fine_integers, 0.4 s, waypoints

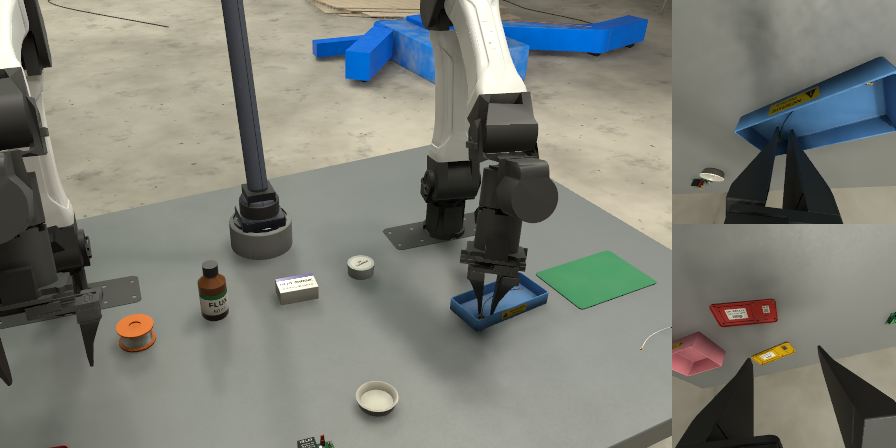R 343 -298 123, 39 1 -92, -1 100 1, 75. L 287 248 15, 30 -20 -93, 54 84 -1, 13. Camera 928 -196 593, -81 28 -51, 33 94 0
34345,-29797,12333,-124,27399,116,7500,28677,24838,1548,7783,26774,-1619,1289

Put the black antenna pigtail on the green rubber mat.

34345,-29795,12333,-125,27399,116,7500,28774,24854,1544,7776,26763,-1643,0
